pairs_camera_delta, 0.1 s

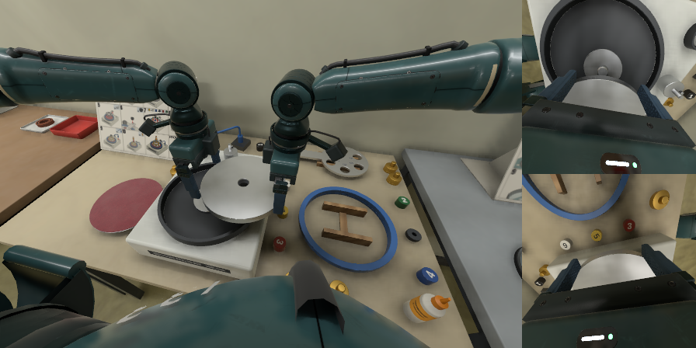R 49 31 434, -1 71 70, -22 68 -70, 110. L -132 2 462, 3 71 70, 22 -69 69, 110. Base. Head 12 45. Camera 1268, 0 -71 -71

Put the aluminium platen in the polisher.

R: position x=-53 y=-3 z=+5 rotation rx=+1.4 ry=-2.6 rz=+2.9 | L: position x=-22 y=+2 z=+1 rotation rx=-0.4 ry=+2.4 rz=-2.3 | base forward=+0 left=+0 turn_left=+0.0
